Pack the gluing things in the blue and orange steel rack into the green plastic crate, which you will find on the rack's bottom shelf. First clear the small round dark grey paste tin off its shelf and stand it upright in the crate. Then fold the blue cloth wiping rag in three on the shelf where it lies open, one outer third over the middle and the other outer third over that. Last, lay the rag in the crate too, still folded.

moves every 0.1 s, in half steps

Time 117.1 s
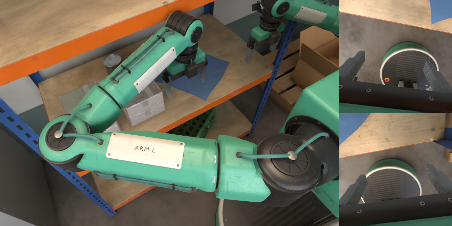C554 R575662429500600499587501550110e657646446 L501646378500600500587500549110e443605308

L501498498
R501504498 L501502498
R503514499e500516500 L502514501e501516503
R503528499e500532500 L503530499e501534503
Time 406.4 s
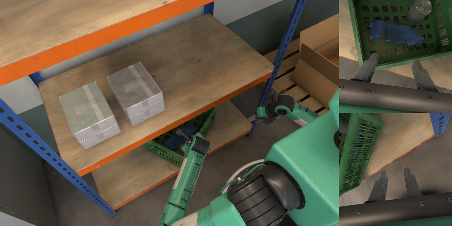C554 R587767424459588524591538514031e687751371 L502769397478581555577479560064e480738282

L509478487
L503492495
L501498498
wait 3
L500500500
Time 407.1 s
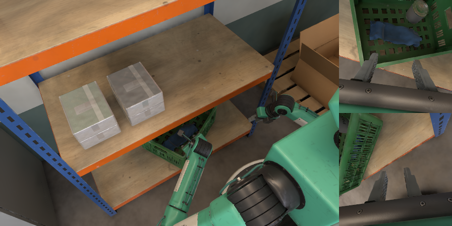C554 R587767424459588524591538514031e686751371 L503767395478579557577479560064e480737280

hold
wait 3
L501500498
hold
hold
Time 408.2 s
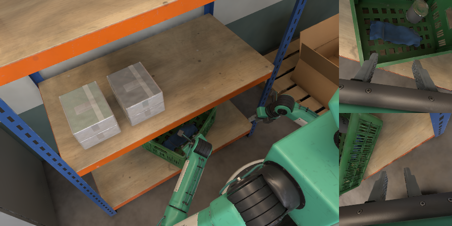C554 R587767424459588524591538514031e687751371 L503768395478579557577479560064e480737280

hold
hold
hold
hold
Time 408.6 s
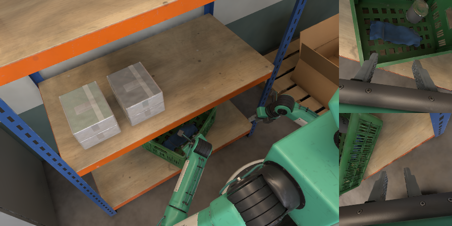C554 R587767424459588524591538514031e687751371 L503768395478579557577479560064e480737280

done
